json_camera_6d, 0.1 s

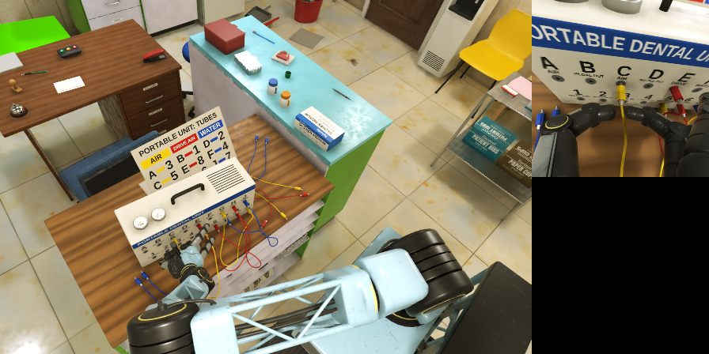R -319 262 1262, -42 -23 88, 85 -44 28, 11, tips 0 -18 158, 30 124 157, 0 16 160, -30 122 159. Base. Camera 1303, 9 -59 -80
{"arm": {"position": [-0.319, 0.262, 1.262], "rotation": [-0.323, -0.865, -0.384, 0.850, -0.444, 0.285], "gripper": 0.011, "thumb": [0.000, -0.018, 0.158], "index": [0.030, 0.124, 0.157], "middle": [0.000, 0.016, 0.160], "ring": [-0.030, 0.122, 0.159]}, "base": [0.000, 0.000, 0.000]}

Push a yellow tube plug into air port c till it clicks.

{"arm": {"position": [-0.319, 0.262, 1.262], "rotation": [-0.323, -0.865, -0.384, 0.850, -0.444, 0.285], "gripper": 0.008, "thumb": [0.000, -0.017, 0.157], "index": [0.030, 0.125, 0.157], "middle": [0.000, 0.014, 0.160], "ring": [-0.030, 0.124, 0.157]}, "base": [0.000, 0.000, 0.000]}
